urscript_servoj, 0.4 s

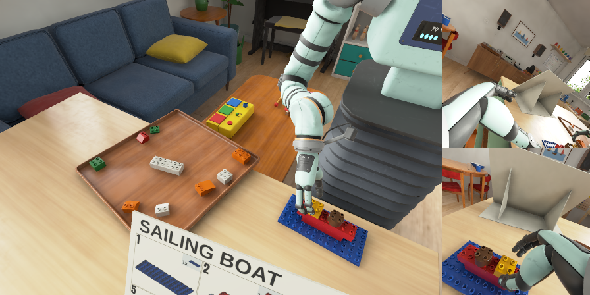R joints -1 16 -19 124 38 -82 65, 383 -119 80, 2 45 -89, 99 -10 -3, 44, tips 13 11 104, 18 68 105, 4 68 106. L joints 2 80 -45 106 24 39 96, 362 279 152, 10 -98 -16, -99 -11 5, 81, tips 13 10 103, 18 -89 104, 3 -89 105. Torso joints 287. Base. Camera 754 -138 549, -61 -38 -70, -53 85 0
servoj([-0.0212, 0.2807, -0.3291, 2.1647, 0.6562, -1.4311, 1.1292]) # right
rq_move(116) # right
set_thumb([0.013, 0.011, 0.104]) # right
set_index([0.018, 0.068, 0.105]) # right
set_middle([0.004, 0.068, 0.106]) # right
servoj([0.0378, 1.3877, -0.7831, 1.8573, 0.4197, 0.6843, 1.6837]) # left
rq_move(0) # left
set_thumb([0.013, 0.010, 0.103]) # left
set_index([0.018, -0.089, 0.104]) # left
set_middle([0.003, -0.089, 0.105]) # left
set_torso([0.287])
set_base([0.000, 0.000, 0.0000])

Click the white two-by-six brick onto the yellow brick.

servoj([-0.0084, 0.4949, -0.1396, 2.1697, 0.9998, -1.4103, 1.0047]) # right
servoj([0.0365, 1.3879, -0.7826, 1.8581, 0.4202, 0.6844, 1.6828]) # left
set_base([0.000, 0.000, 0.0003])
